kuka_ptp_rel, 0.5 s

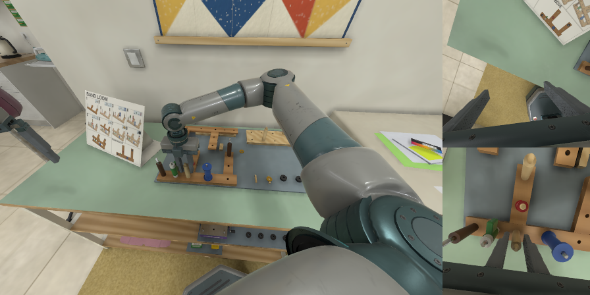R joints 95 29 -102 110 -89 79 -67, 548 -94 76, 0 0 -100, -53 -85 0, 33. L joints 108 49 -96 91 102 -97 43, 632 336 252, 0 0 -100, 0 -100 0, 128. Torso joints 653. Base. Head -28 43. Camera 126 -38 584, 64 -34 -69, -47 -88 0

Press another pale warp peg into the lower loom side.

R: PTP_REL {A1 1.58, A2 0.25, A3 1.09, A4 0.26, A5 1.89, A6 1.30, A7 -0.21}
R: GRIP(32.7)
L: PTP_REL {A1 0.01, A2 0.04, A3 0.00, A4 0.07, A5 0.00, A6 0.01, A7 0.03}
